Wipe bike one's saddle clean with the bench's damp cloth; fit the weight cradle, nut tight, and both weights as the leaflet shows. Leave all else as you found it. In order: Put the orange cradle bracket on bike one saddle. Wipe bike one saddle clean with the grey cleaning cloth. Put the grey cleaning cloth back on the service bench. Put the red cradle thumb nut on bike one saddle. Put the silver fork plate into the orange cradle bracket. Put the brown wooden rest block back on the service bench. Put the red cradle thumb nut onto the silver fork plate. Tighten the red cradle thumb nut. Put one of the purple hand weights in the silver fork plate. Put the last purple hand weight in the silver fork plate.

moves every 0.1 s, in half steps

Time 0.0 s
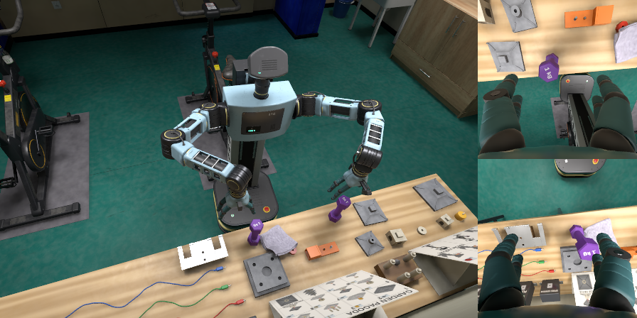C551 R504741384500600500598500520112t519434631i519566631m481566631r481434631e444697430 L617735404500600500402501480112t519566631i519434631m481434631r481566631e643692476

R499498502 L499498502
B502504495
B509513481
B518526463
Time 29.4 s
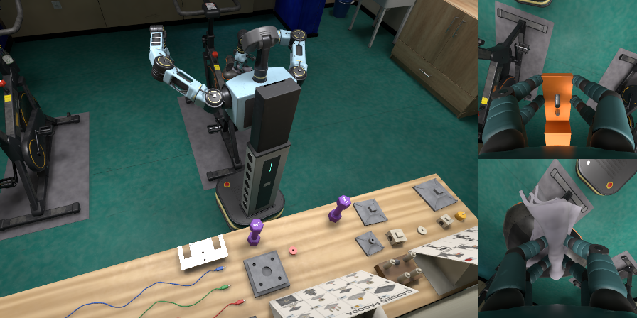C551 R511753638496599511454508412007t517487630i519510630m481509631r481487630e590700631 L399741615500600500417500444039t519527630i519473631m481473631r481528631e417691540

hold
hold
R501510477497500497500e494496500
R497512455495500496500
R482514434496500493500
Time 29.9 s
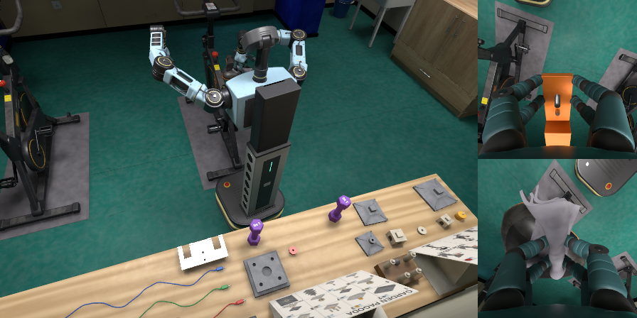C551 R511753637496599510454508412007t517487630i519510630m481509631r481487630e589699631 L399741615500600500417500444039t519527630i519473631m481473631r481528631e417691540

R464516426495500488500
R439516438499500481500
R420514459505500476500
R409510491506500479500
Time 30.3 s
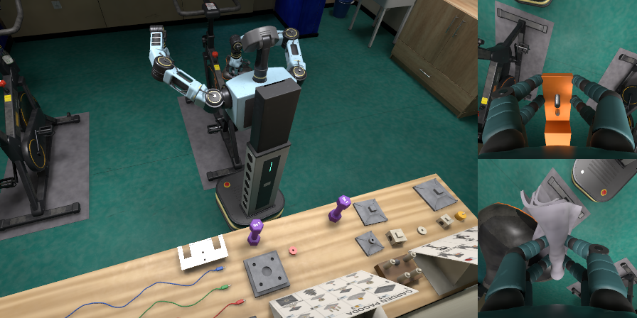C551 R503756626505599510455511412007t517487630i519510630m481509631r481487630e576697631 L399741615500600500417500444039t519527630i519473631m481473631r481528631e417691540

R407506516507500485500
R411506532506500493500
R415508539509500498500
R426510553511498499500
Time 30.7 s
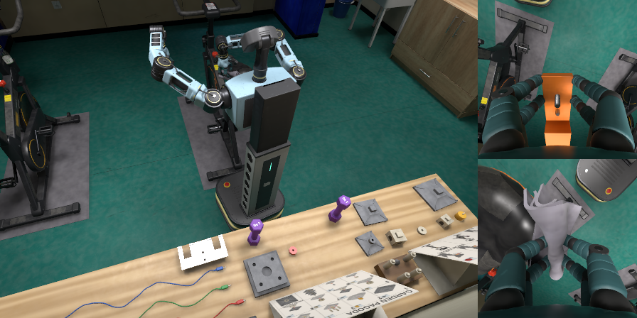C551 R488757629513598513456517412007t517487630i519510630m481509631r481487630e558698627 L399741615500600500417500444039t519527630i519473631m481473631r481528631e417691540

R436512566515498498500
R456514583518498497500
R476516595520498496500
R498516604519496499500
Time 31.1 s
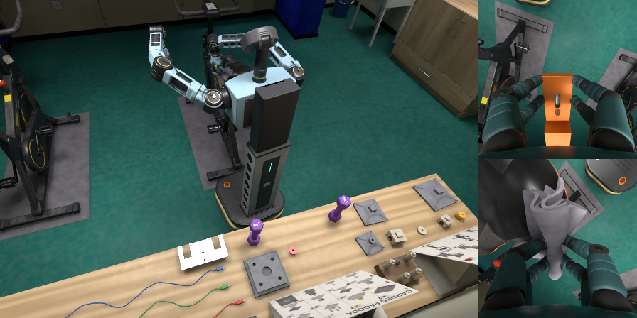C551 R478758641515597520457525413006t517487630i519510630m481509630r481487631e547701622 L399741614500600500417500444039t519527630i519473631m481473631r481528631e417691540

R512512604518496501500
R525510604520496504500
R532510608523496507500
R539514618528494511500
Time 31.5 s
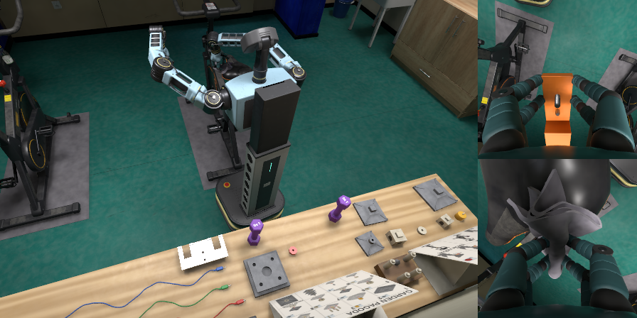C551 R479758652514595528459531414008t518491630i519515629m481509631r481488631e546702622 L399740612500600501417501444039t519527630i519473631m481473631r481528631e417691540

R544518632533492514500
R544518645536492519500t500517490i500460479m500463475
R531504618530490524500t500519489r500530480
R524482595529494528500
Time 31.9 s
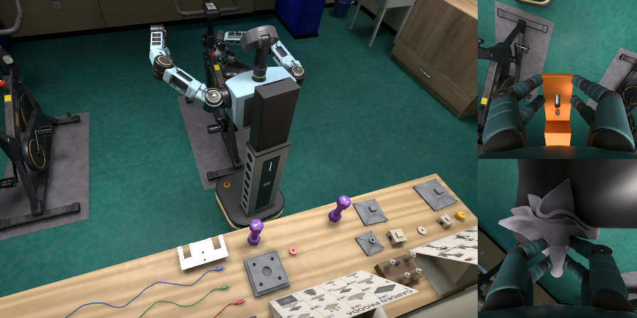C551 R483761672506591540458539418007t518491629i519514630m481512632r481491630e554702626 L399742617500600499417500444039t519527630i519473631m481473631r481528631e417691541

R528478588527494527500
R530484593520496529500
R540490596512496529500
R560498577502498536500
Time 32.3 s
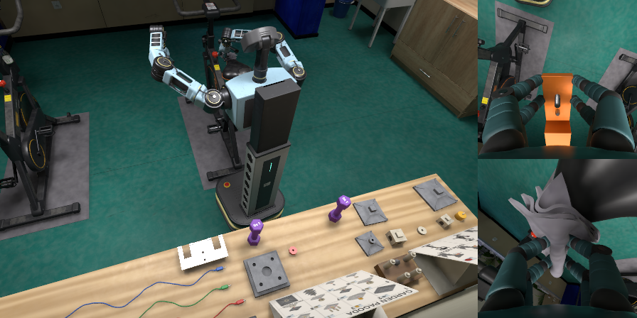C551 R485757686492585552454543422007t518491629i519514630m481510632r481489630e562703629 L399741614500600500417500444039t519527630i519473631m481473631r481528631e417691540

R584502546494498540500e625508523
R601512505487500536500e639508517
R606526474479500527500e632510506
R602540447471498519500
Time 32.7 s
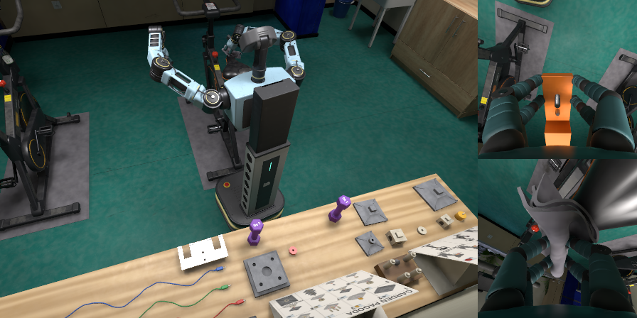C551 R496754691472583548446528421006t518489630i519511630m481510632r481490629e582703632 L398741614501600500417501444039t519527630i519473631m481473631r481528631e417691540

R585544434468494517500
R566530426468492517500i500467479
R560516424468492517500
R558504432469492512500
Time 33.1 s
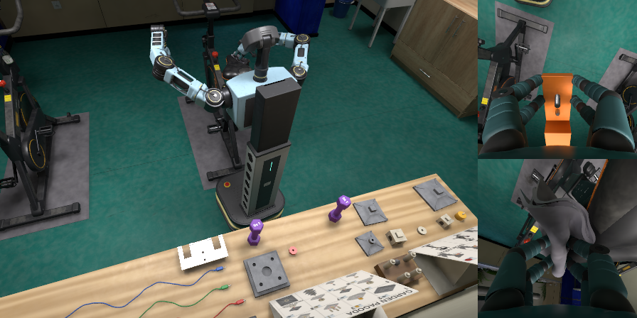C551 R510760682463587533447509416006t518489630i519511631m481511632r481490629e600706630 L400741615500600500417500444039t519527630i519473631m481473631r481528631e417691540

R557496442469490507500
R561496443471490500500
R567498439474490496500
R571498432478492496500
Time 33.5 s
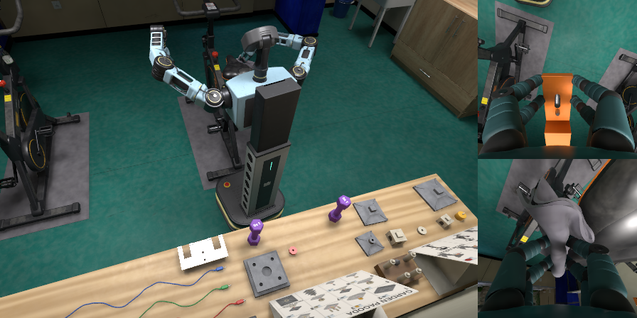C551 R519760673461590518451495413006t518489630i519511631m481511632r481490629e609707627 L399741615500600500417500444039t519527630i519473631m481473631r481528631e417691540

R573498424480494496500
R572498419483494493500
R568498414487496488500e552500468
R557496409491496483500e540496472
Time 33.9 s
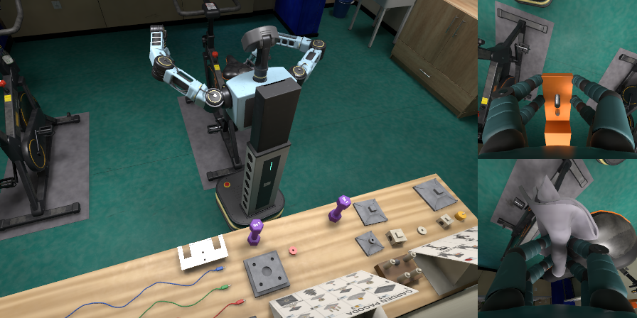C551 R531760662463593509453490412006t518489629i519512631m481511632r481490629e620708622 L400741615500600500417500444039t519527630i519473631m481473631r481528631e417691540

R543492406492496479500e525488480
R521490404492496479500i500466477
R498490401491496483500
R473490402491496487500
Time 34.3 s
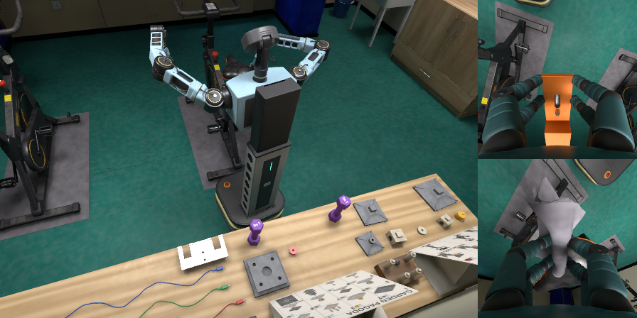C551 R537758648473596506453492412007t518489629i519512631m481511632r481489629e623707619 L400741615500600500417500444039t519527630i519473631m481473631r481528631e417691540

R454492405492496485500
R431492418497496476500r500530482
R417492435502498467500
R408490460506498466500
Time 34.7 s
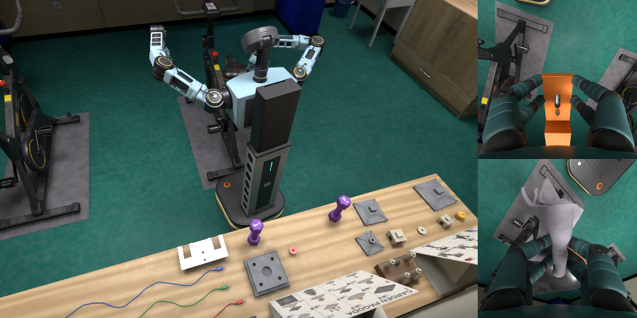C551 R528756634485599504454496411007t518489629i519512631m481511632r481490629e613702625 L399741614500600500417500444039t519527630i519473631m481473631r481528631e417691540

R408488480508500473500
R420490501507500483500
R437492516e417478512
R459498517e450490506
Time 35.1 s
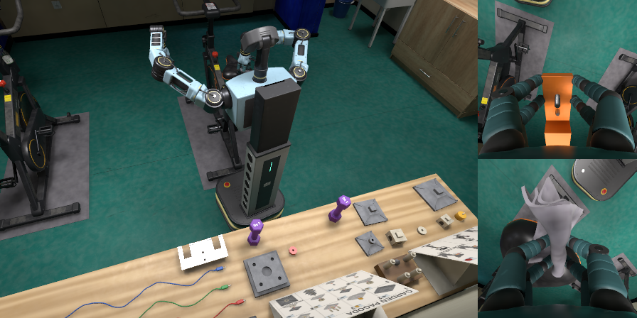C551 R515754633497600508454506412007t518489630i519512631m481510632r481490629e593697630 L399741614500600500417500444039t519527630i519473631m481473631r481528631e417691540

hold
R494502505
hold
hold
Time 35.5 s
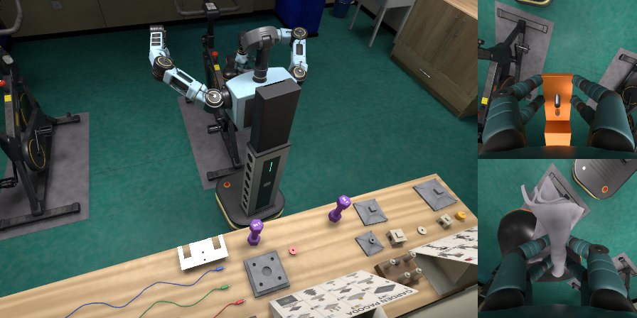C551 R512754634497600508454506412007t518489630i519512631m481510632r481490629e590696630 L399741614500600500417500444039t519527630i519473631m481473631r481528631e417691540

hold
R487500509502500501500 L467500479
R468496515 L436500462t500482496m500534484r500465483
R442494520505500497500 L434502461501500502500
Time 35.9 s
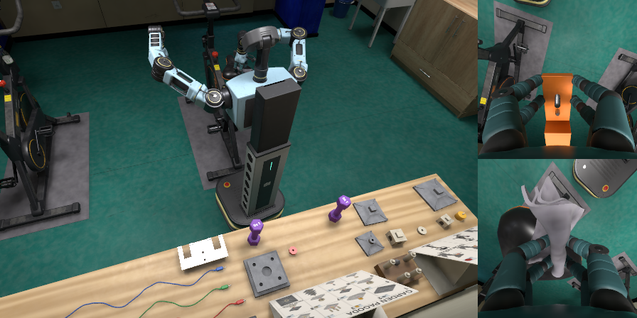C551 R510753635497600509454506412007t518489630i519512631m481510632r481490629e589696630 L395741612500600500417500444039t519527630i519473631m481473631r481528631e416692538

R422498522508500494500 L458500475
R419498538511498493500
R430500560510498495500
R447502580513498498500
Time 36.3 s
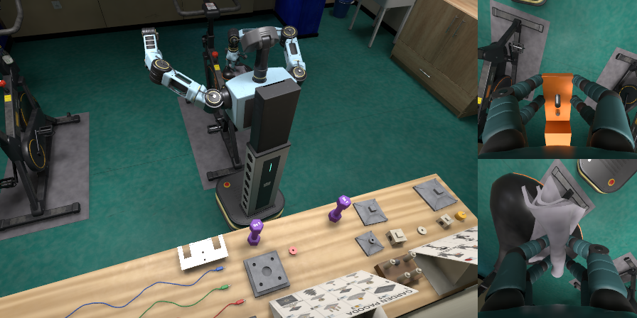C551 R498752640501599513454512412007t518489630i519512631m481510632r481489629e575695630 L390742609500600500417500444039t519528631i519473630m481473631r481528631e415693537

R462506591516500501500r500531481
R477510597520500502500i500466478
R486514600522498503500
R487516598527498500500
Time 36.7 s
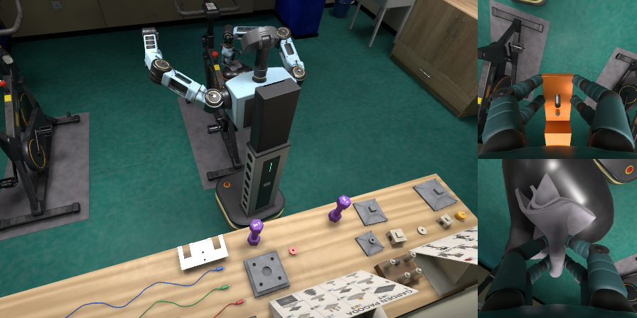C551 R492752655501598521455519413007t518489630i519511631m481510632r481489630e567696629 L390742609500600500417500444039t519528631i519473630m481473631r481528631e415693536

R481524590528496496500
R461536553525498487500
R447546511518498480500t500523488
R443546466506500479500
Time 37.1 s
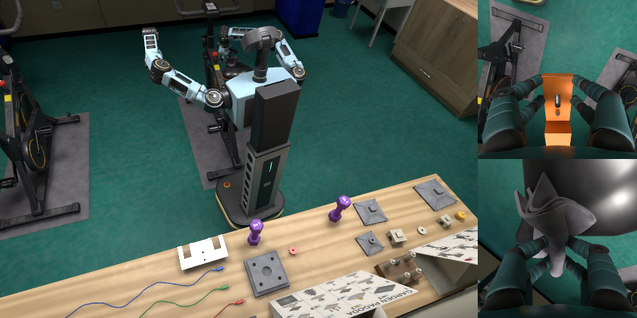C551 R487755665507594532457532415006t518488630i519510630m481509631r481488630e557698626 L390741609500600500417500444039t519528631i519473630m481473631r481528631e415693536

R451538435496502486500
R473514417488504490500
R494490415484504497500
R530470442486502504500
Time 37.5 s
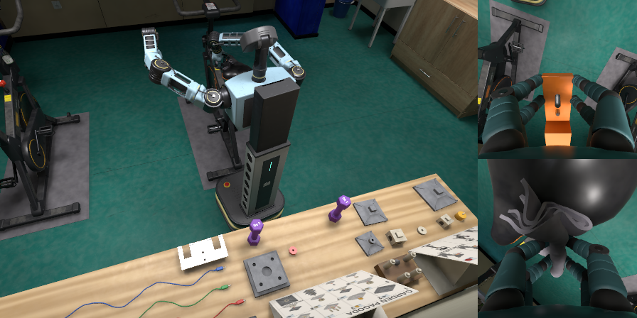C551 R479759655514595528458532415007t518488630i519511630m481509631r481488630e548700622 L389742610500600500417500444039t519528631i519473630m481473631r481528631e415693536

R561462479488500513500
R589466510489500524500
R605476525488500532500e648486543
R612490532491500531500
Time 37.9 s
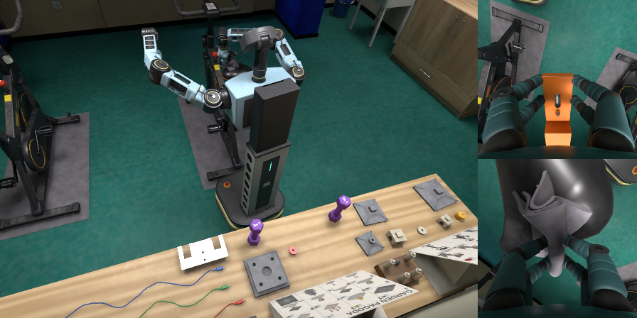C551 R489753653504597523455522413007t518488630i519511630m481510631r481489630e564697628 L390742609500600500417500444039t519528631i519473630m481473631r481528631e415693536

R610502531492500525500
R608506530493500517500
R603504531493500517500
R605502532489500530500
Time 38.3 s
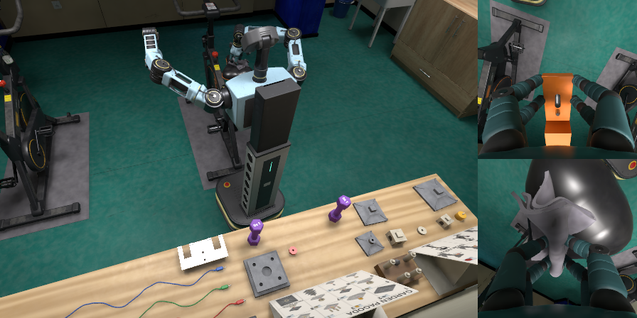C551 R505752658491598519453513413007t518489630i519511631m481510631r481489630e585697631 L390742609500600500417500444039t519528631i519473630m481473631r481528631e415693537

R610508531485500543500
R614526530482500547500
R603538531485500543500
R564546538495502532500
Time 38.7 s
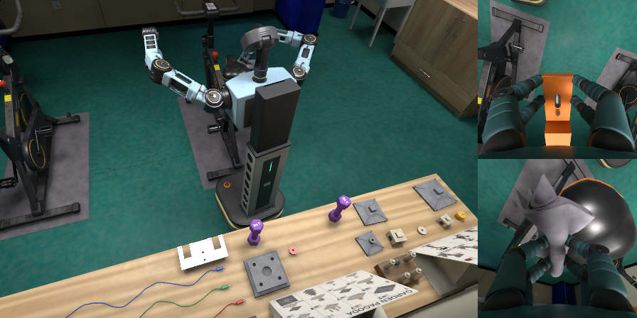C551 R521754663469594511453495412006t518489630i519511631m481510632r481490629e609705627 L390741609500600500417500444039t519528631i519473630m481473631r481528631e415693537

R519548548504504520500
R471534554513506512500
R440512553517506507500
R424482536517506499500e427480528
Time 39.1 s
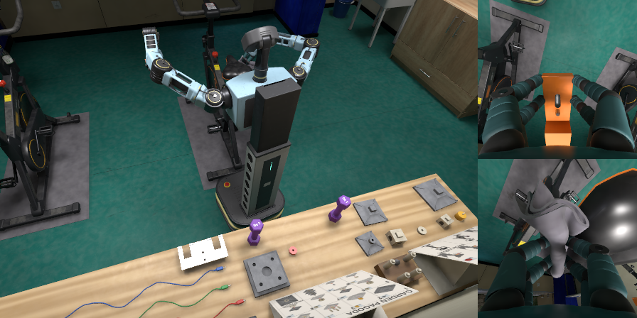C551 R520760672461591515451493413007t518489630i519512631m481510632r481490629e610709627 L390742610500600500417500444039t519528631i519473630m481473631r481528631e415693537

R423462514516504488500
R438458483512502474500
R457464456507498464500
R487476431498498466500
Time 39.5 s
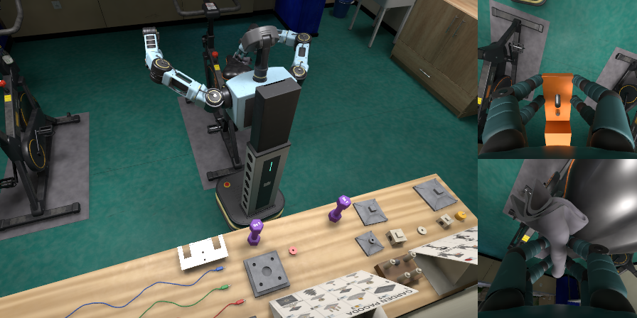C551 R510755673472593521450505413006t518489630i519511631m481510632r481490629e597703630 L390741610499600500417500444039t519528631i519473630m481473631r481528631e415693536

R513482416490498472500
R536488408485498479500
R549494406484498485500
R549500406483498487500
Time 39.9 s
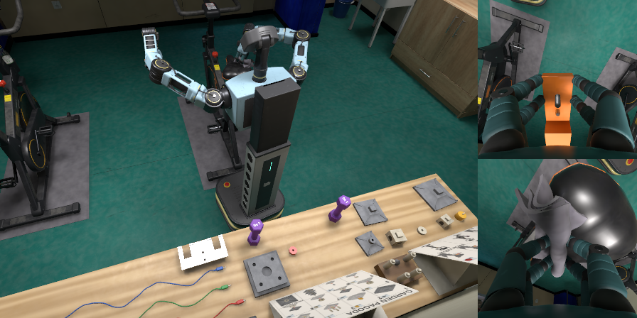C551 R514752659484597516453507412007t518489630i519512631m481510632r481490629e597699630 L390742609500600500417500444039t519528631i519473630m481473631r481528631e415693536

R545504407485498487500
R536508415489498488500
R530506430492500491500
R518482453493500496500e508488494
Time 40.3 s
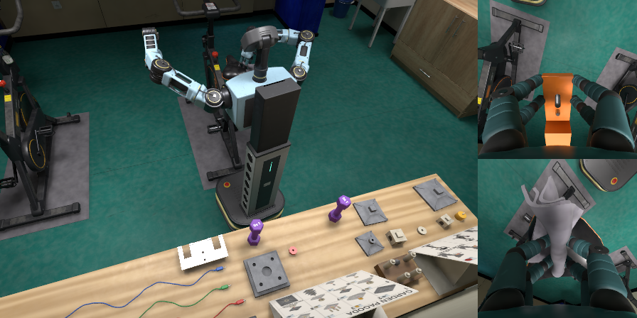C551 R520752646490599511454505412007t518489630i519512631m481510632r481490629e601699629 L390742609500600500417500444039t519528631i519473630m481473631r481528631e415693536

R514450475e502476492
R517412499494494498500
R529390515495482496500
R561396541495452490500
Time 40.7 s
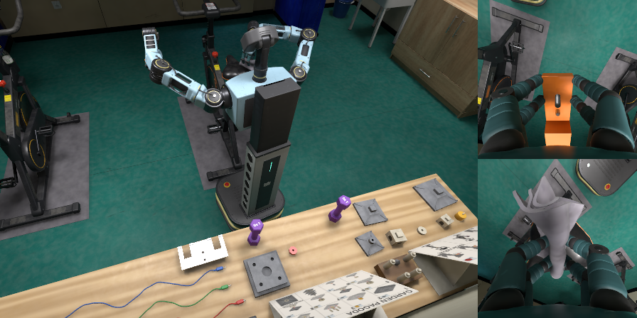C551 R522741644491599508456503410007t518489630i519512631m481510632r481490629e603695627 L390742609500600500417500444039t519528631i519473630m481473631r481528631e415693536

R589416565492420485500
R601442574491410483500
R592462568490418484500
R562478544495444488500
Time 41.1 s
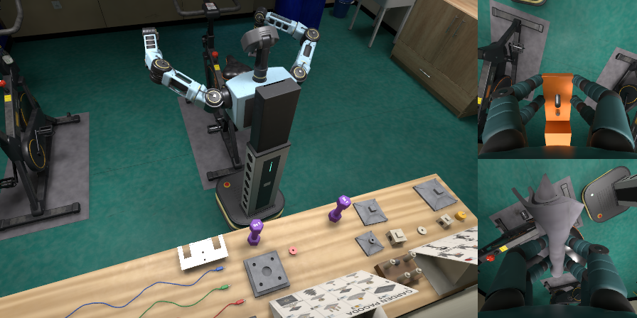C551 R536730655497600501497501400007t519489630i519512631m481510632r481489629e606694625 L390742609500600500417500444039t519528631i519473630m481473631r481528631e415693536

hold
hold
R506498500501496498500
R504500499
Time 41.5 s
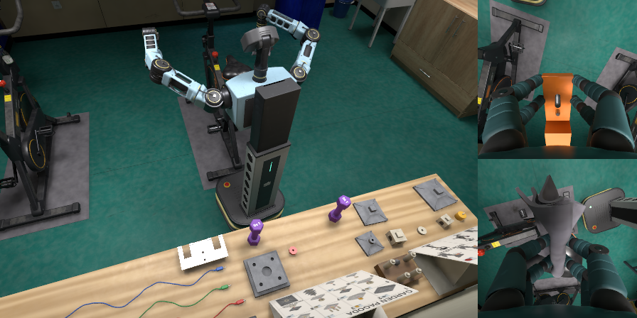C551 R540729657500600500510500401007t519489630i519512631m481510632r481490629e607694625 L390742609500600500417500444039t519528631i519473630m481473631r481528631e415693536

hold
hold
R503500497500498500500
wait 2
B498498498
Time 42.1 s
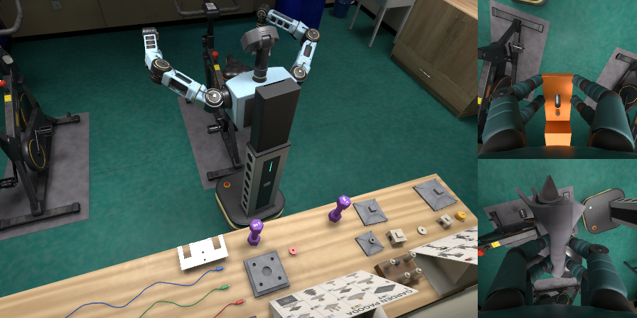C551 R540729658500600500511500401007t519489630i519512631m481510632r481490629e607695625 L390742609500600500417500444039t519528631i519473630m481473631r481528631e415693536

B492492493
B483484487
B474475480
B466467473
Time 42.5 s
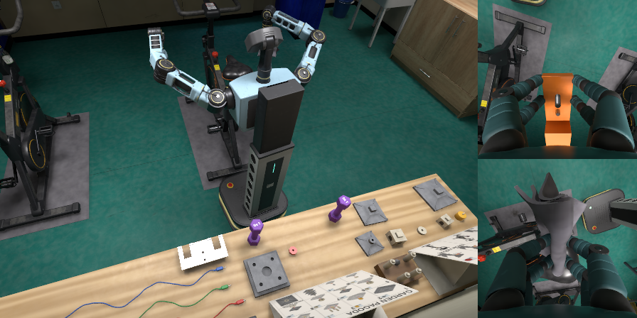C551 R551729655500600500507500400007t519489630i519512631m481510632r481490629e619695620 L400742612500600500415500447039t519528631i519473630m481473630r481528631e423692537

B459461468
B454457464
B451454462
R499498498 B450453461
